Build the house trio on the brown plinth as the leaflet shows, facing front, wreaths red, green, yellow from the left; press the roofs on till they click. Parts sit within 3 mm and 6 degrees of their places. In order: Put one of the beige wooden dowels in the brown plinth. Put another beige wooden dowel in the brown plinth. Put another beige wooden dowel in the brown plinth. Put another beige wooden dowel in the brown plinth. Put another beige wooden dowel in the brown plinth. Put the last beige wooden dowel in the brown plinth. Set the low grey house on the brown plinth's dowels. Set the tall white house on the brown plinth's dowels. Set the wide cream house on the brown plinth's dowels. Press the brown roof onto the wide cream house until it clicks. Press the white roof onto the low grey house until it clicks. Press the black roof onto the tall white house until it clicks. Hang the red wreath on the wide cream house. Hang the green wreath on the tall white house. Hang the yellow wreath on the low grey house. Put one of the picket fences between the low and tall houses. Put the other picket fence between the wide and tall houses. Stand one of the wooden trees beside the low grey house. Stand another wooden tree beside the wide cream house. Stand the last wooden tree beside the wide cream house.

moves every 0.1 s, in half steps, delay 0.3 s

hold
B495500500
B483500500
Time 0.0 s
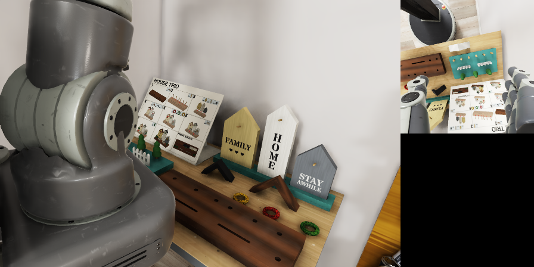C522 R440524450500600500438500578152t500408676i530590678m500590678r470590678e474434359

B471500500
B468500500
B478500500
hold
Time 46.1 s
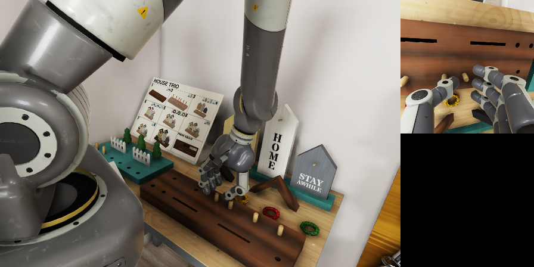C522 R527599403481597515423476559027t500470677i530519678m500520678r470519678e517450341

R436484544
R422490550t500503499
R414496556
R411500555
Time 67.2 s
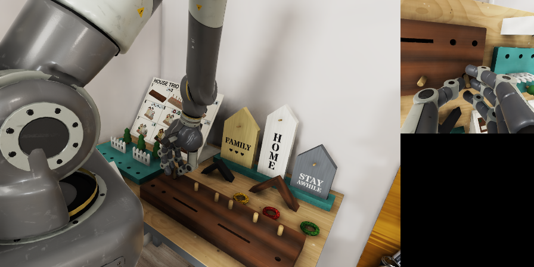C522 R494602427481597516423475559007t500484675i530505676m500515678r470502676e504452364

hold
R498496501
R498490501
R500486500t500505498m500492497
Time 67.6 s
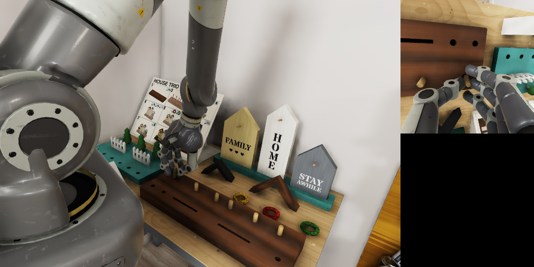C522 R494602427481597516423475559006t500485675i530505676m500514677r470502676e504452364

R500486497t500502499i500502501m500494498r500502501
Rt500501500m500494499
R500498500
hold
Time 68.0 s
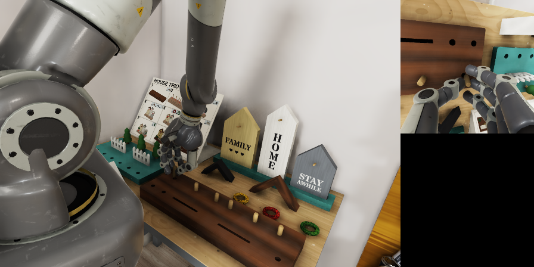C522 R494600428481597516423475559007t500484675i530505676m500514677r470502676e503450362

Rt500503499m500495498
hold
hold
R500500500499500498500
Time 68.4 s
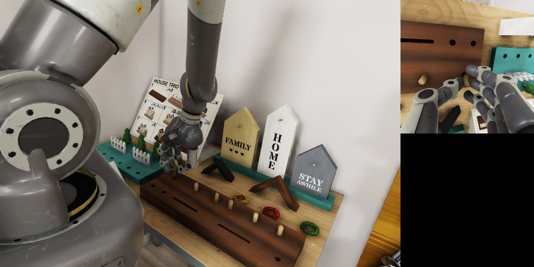C522 R494600427481597516423475559007t500483676i530506677m500514678r470504677e503450362

hold
R498500501499500498500
R501500502497500500500
R501500502496500498500
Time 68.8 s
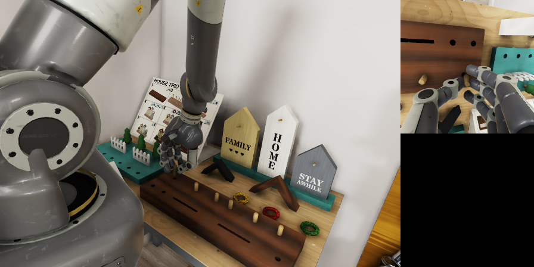C522 R494600427481597516423476559007t500483676i530507677m500514678r470504677e502450363

hold
R498500501498500497500
hold
R498500501499500498500
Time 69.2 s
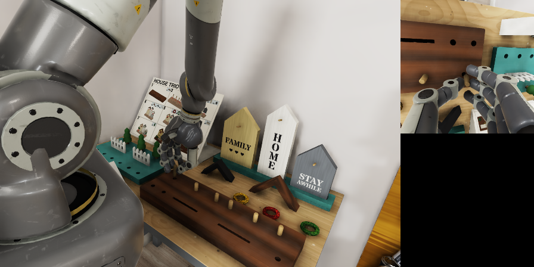C522 R494600428482597514423478559007t500483676i530507677m500514678r470504677e501450364

R500500500497500500500
R500500500496500498500
hold
R498500501499500498500
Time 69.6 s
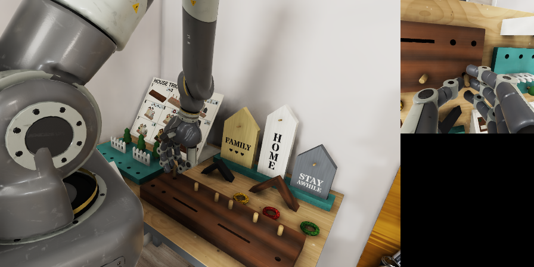C522 R494600428484598512422479560007t500483676i530507677m500514678r470504677e499450365

R500500500498500497500
hold
R498500501497500500500
R500500500496500498500
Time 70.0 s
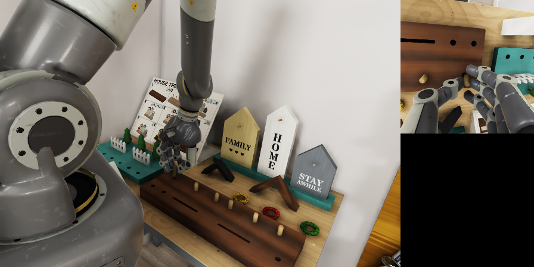C522 R494600428485598511422482560007t500483676i530507677m500514678r470504677e497450366

hold
R500500503499498498500
R501500502497498500500
R500500500496500498500
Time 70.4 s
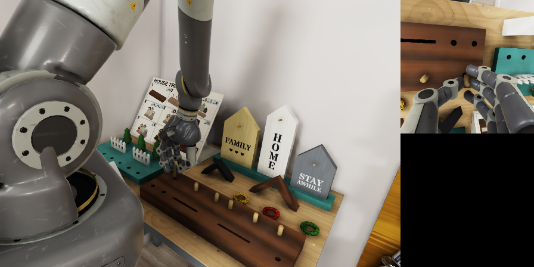C522 R494600428486599508422484560007t500483676i530507677m500514678r470504677e496450367

hold
R498500501499500498500
R500500500496500498500
hold
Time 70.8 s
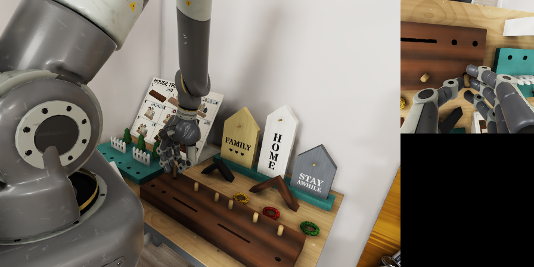C522 R494600428487599506421486560007t500483676i530507677m500514678r470504677e495450368

R500500500499500498500
R500500500499500498500
R500500500496500498500
R500500503
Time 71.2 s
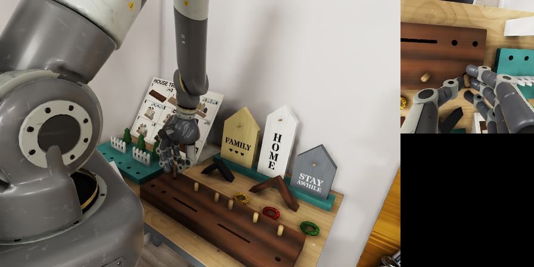C522 R494600428488599504421488561007t500483676i530507677m500514678r470504677e493450369

R500500503499500498500
R500500500498500497500
Re486502508
R498500501497500500500
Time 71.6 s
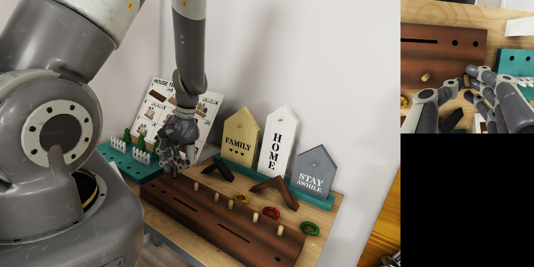C522 R494600429490599503421490561007t500483676i530507677m500514678r470504677e492450371

R500502500497500500500
R500504500t500504498
R500508500499500498500
R500510500
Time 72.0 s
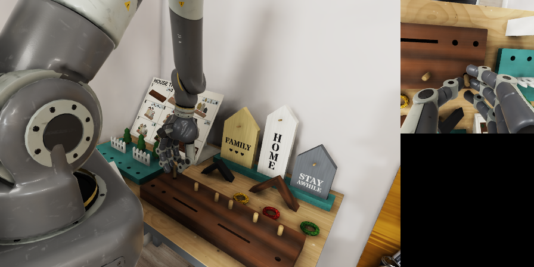C522 R494600429491600501421492561007t500483676i530507677m500514678r470504677e490451372

R500512500
R500510500
hold
hold
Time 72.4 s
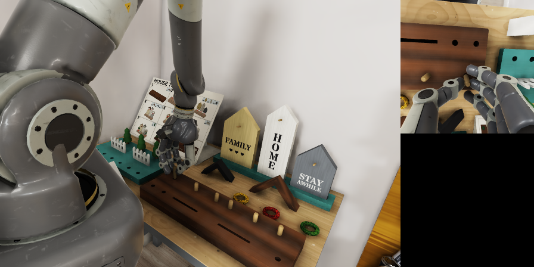C522 R494602429491600500421493561007t500483676i530507677m500514678r470504677e490452374

hold
R500504500
R500508500
R500510500
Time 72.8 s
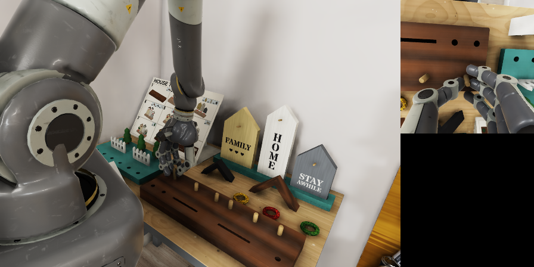C522 R494603429492600500421493561007t500483676i530507677m500514678r470504677e490452374

R500508500t500503499m500496499
Rt500501500m500499500
Rt500499500i500501500m500501500r500501500
Rt500498500i500503500m500502500r500503500
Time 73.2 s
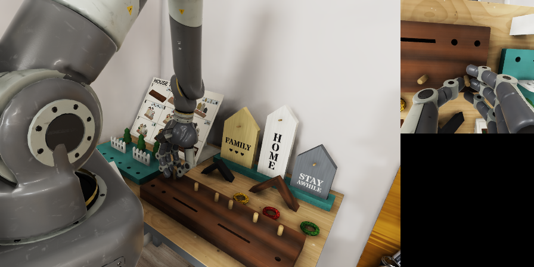C522 R494605429492600500421493561007t500483676i530507677m500514678r470504677e491453375

Rt500496500i500504500m500503500r500504500
Rt500495500i500505500m500504500r500505500
Rt500495500i500510501m500504500r500513501
Rt500498500i500509501r500512501
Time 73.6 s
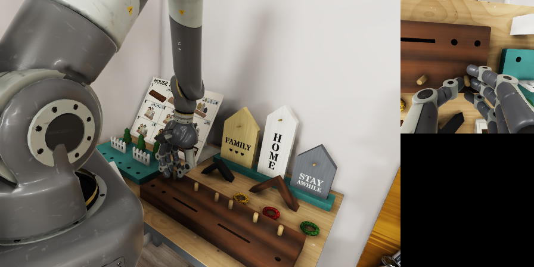C522 R494605429492600500421493561011t500482676i530509677m500516678r470506677e491454375

Ri500507501
hold
Rr500502500
Ri500501500
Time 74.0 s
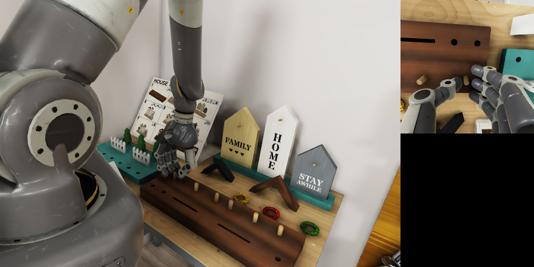C522 R493605429492600500421493561019t500478676i530518678m500520678r470518678e491454375

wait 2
R502492499
R502480499
R499468498
R500462500
R503466500500504500500
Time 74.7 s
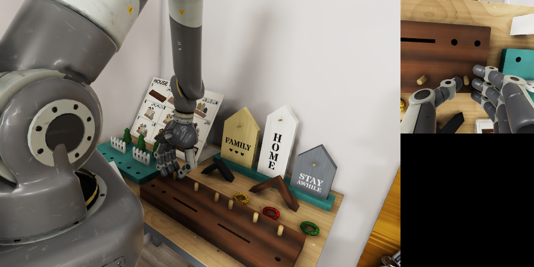C522 R494604429492600500421493561019t500478676i530520678m500520678r470520678e490452374

R511474502500512500500
R530476503500520500500
R552470506500526500500
R578468506501530502500
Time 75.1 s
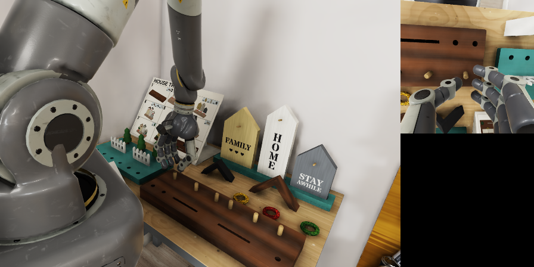C522 R494596429492600501422493563019t500478676i530520678m500520678r470520678e489448369

R596470504501532502500
R606470500501532502500
R605468496501530502500
R604466491500530500500
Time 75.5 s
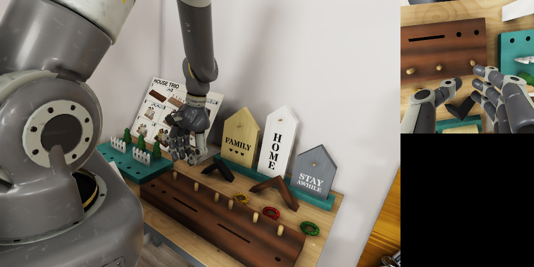C522 R507590430492600503437493577019t500478676i530520678m500520678r470520678e493447366

R603466487500530500500t500496500i500504500m500504500r500504500
R601464481503530500500t500488500i500513500m500513500r500513500
R602460475503530500500t500487500i500513500r500513500
R598458473503530500500e515500486
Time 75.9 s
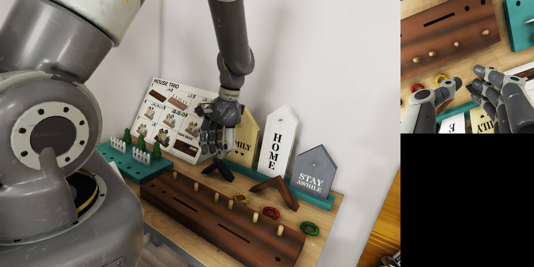C522 R531583429492600505457492590019t500478676i530520678m500520678r470520678e499448362

R595458473502532499500e514502489
R595456476502532499500
R599456475502534499500
R600460479502536499500
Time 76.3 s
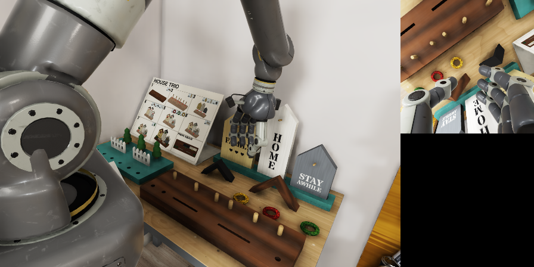C522 R553574424493599509479490597043t500466676i530532678m500532679r470532678e503448358

R600464486500536497500
R598472496500536497500
R596480504500538497500
R593490512502538496500
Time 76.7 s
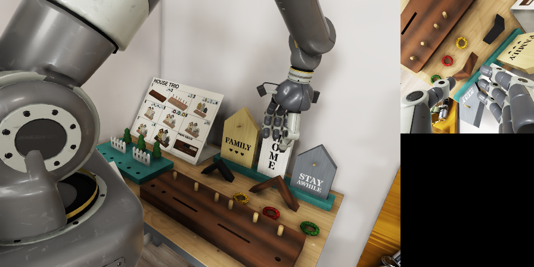C522 R574565419496599512506489599045t500464676i530533678m500533679r470533678e509451357

R589500520501536494500
R578508523501536494500
R567516525502534496500
R546518520502530496500
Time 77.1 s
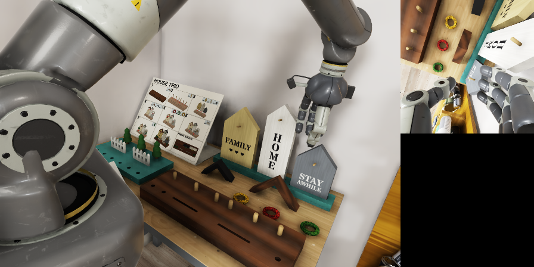C522 R596561421501599512534488593045t500464676i530533678m500533679r470533678e518461362

R528518514502524496500
R512512509500516497500
R504508502500510497500
hold
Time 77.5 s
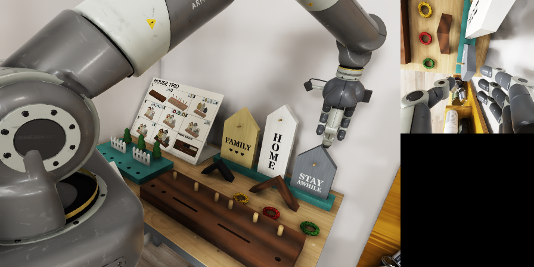C522 R609564425506599511555487582045t500464676i530533678m500533679r470533678e523471368

R500500500
hold
hold
R500508500
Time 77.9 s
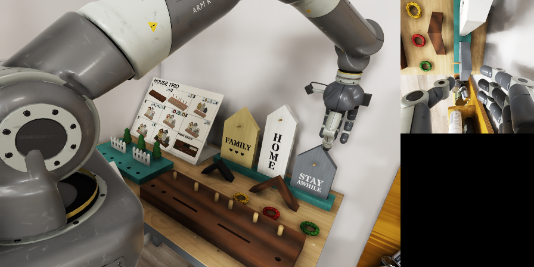C522 R610566426508599511560486579045t500464676i530533678m500533679r470533678e523471368

R499516498
R499532498
R502546499
R502560499
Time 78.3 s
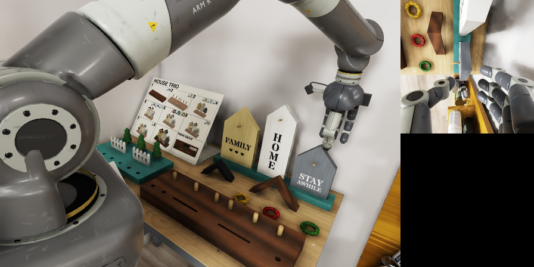C522 R610567426508599511560486579045t500464676i530533678m500533679r470533678e523472369

R502562499
R502554499
R502540499t500504500i500496500m500495500r500496500
R499528498t500505500i500495500m500494500r500495500
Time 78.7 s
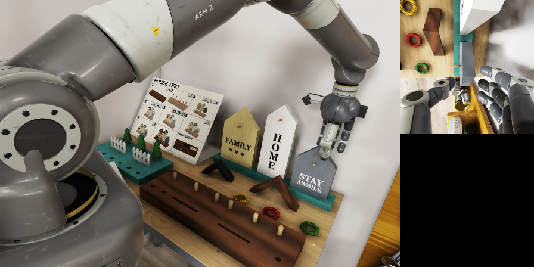C522 R610579426508599511560487579045t500464676i530533678m500533679r470533678e525476370

R499518498t500505500m500494500
R500508500t500505500i500495500m500494500r500495500
Rt500505500i500495500m500494500r500495500
Rt500505500m500494500
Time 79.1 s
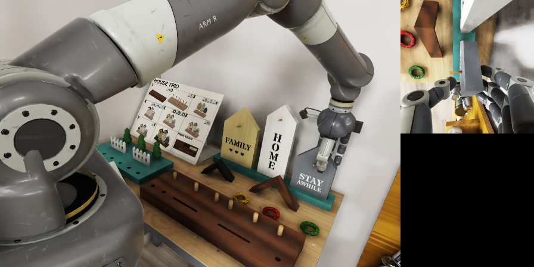C522 R610586426508599511560486579038t500468676i530530678m500528679r470530678e527479371

Rt500505500i500495500m500494499r500495500
Rt500505500i500495500m500494499r500495500
Rt500505500m500494500
Rt500501500i500495500m500499500r500495500
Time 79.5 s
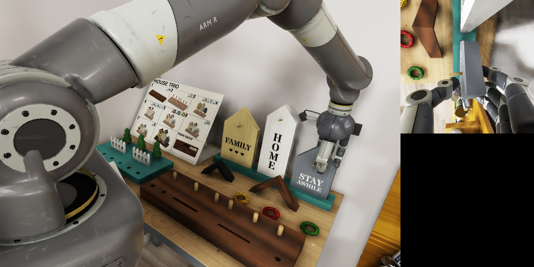C522 R610587426508599511560486579026t500473676i530525678m500522679r470525678e527479371

Rt500499500i500495500r500495500
Ri500499500m500500499r500499500
Rt500512496i500497499m500493498r500497499
Rt500523491i500493497m500488496r500493497
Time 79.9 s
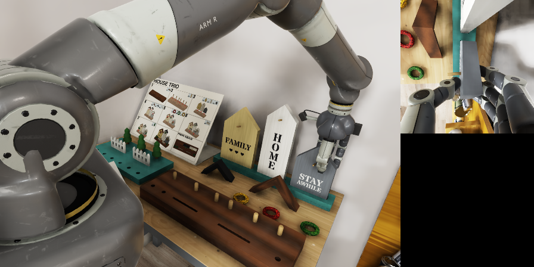C522 R610586426508599511560486579021t500475676i530520678m500520679r470520678e527479371

Rt500529487i500488495m500484494r500488495
Rt500527488i500487495r500487495
R500496500m500484494
R500490500
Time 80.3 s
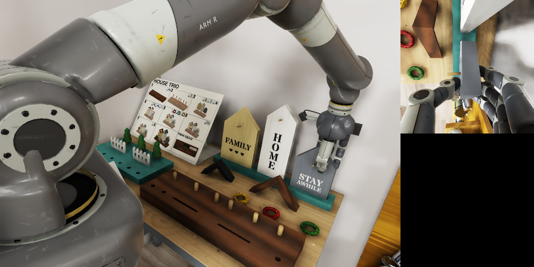C522 R610587426508599511560486579018t500477676i530519678m500519678r470519678e527479371

R500480500
R500470500
R498462497
R491462484
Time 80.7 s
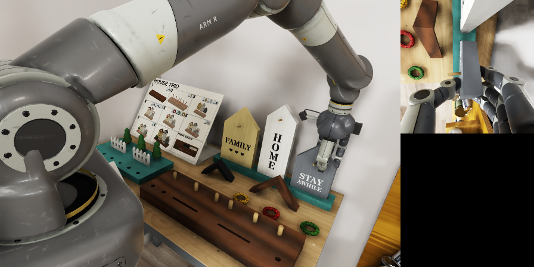C522 R610585426508599511560486579018t500477675i530519678m500519678r470519678e526478371

R484464469
R472462446
R461462429e459428466
R447466420e451424459
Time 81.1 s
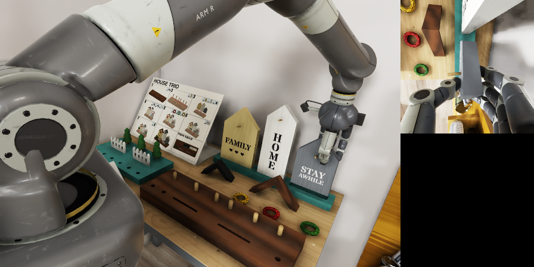C522 R608577422509599511560486579018t500477675i530519678m500519678r470519678e524471368

R435472419
R428480419
R422488424
R415494429498500504500
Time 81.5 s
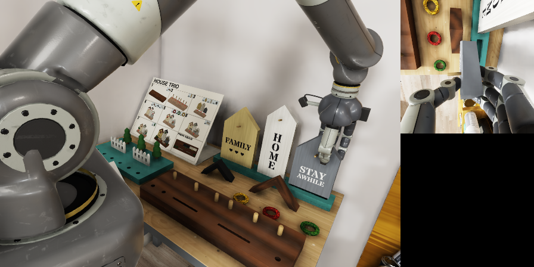C522 R597570406509599512560485579018t500477675i530519678m500519678r470519678e513455358

R413498433
R415500434
R419502436
R432504444498498504500
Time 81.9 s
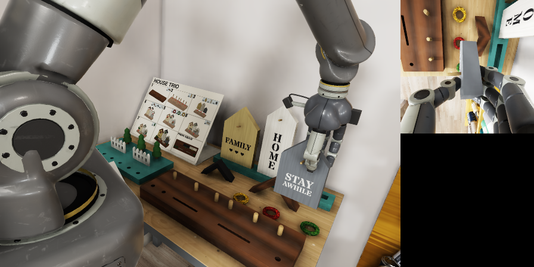C522 R577569388508599511560486579018t500477675i530519678m500519678r470519678e501442347

R448504454
R467506470
R481506482
R491504492
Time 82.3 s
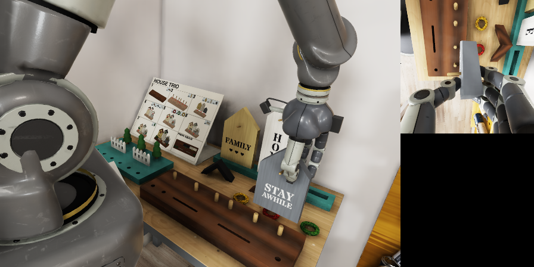C522 R564570377507599511559487579018t500477675i530519678m500519678r470519678e492436339

hold
hold
hold
R500500500
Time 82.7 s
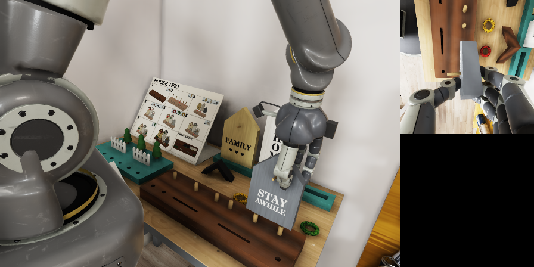C522 R562571375507599511560487579018t500477675i530519678m500519678r470519678e491435338

R501504502
R501506502t500525489
R500508500
R500510500
R500510500
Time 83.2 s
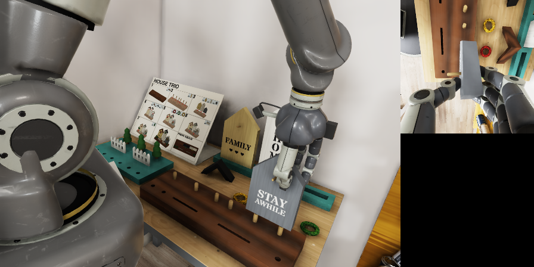C522 R562572375507599511560487579018t500477675i530519678m500519678r470519678e491435338

R500510500
R499510498
R499510498
R500510500
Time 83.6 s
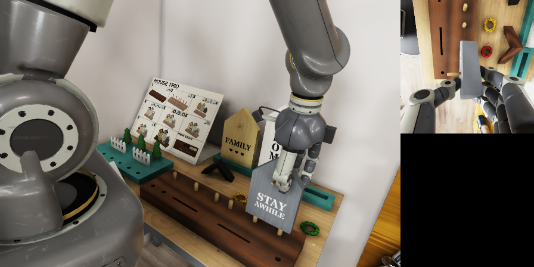C522 R562574375507599511560488579018t500477675i530519678m500519678r470519678e493436339

R500510500
R500510500
R500510500
R500510500
